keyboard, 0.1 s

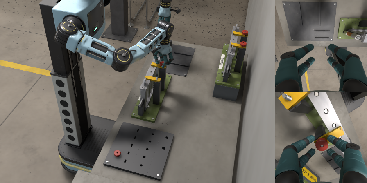R 140 1119 1445, 0 100 0, -64 0 77, 28, tips 19 -22 131, 19 22 131, -19 22 131, -19 -23 132. L 159 1055 1716, 0 100 0, -31 0 -95, 33, tips 19 24 131, 19 -25 131, -19 -24 131, -19 24 131. Base. Camera 1319, 0 68 73, 100 0 0

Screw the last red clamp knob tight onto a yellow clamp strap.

R> a5 r11 s10 q3 x1 L> x1
